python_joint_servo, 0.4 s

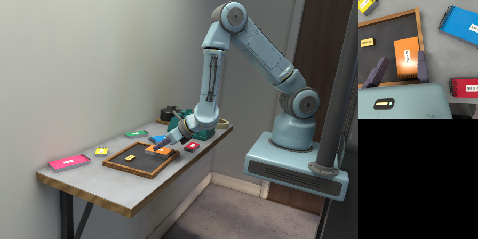R joints -34 45 12 132 -152 61 -28, 470 268 846, 75 6 -66, 9 -100 1, 67. Torso joints 516. Camera 1 1165 1229, 41 -87 -28, -89 -45 9
arm.servo_j([-0.599, 0.782, 0.204, 2.309, -2.648, 1.057, -0.487])
arm.gripper.move(0.067)
torso.move(0.516)

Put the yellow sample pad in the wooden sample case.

arm.servo_j([-0.543, 0.721, 0.176, 2.111, -2.286, 0.541, -0.751])
arm.gripper.move(0.068)
